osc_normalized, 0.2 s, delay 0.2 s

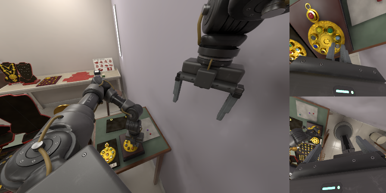R 380 75 538, 0 0 -100, 0 -100 0, 110. L 366 332 64, 0 0 -100, 43 -90 0, 18. Base. Camera 120 55 716, 65 52 -56, 62 -78 0

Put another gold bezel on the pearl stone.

[0.000, 0.000, 0.000, 0.000, 0.000, 0.000, -1.00, 0.010, 0.010, 0.086, 0.000, 0.000, 0.000, 0.47, 0.000, 0.000, 0.000]
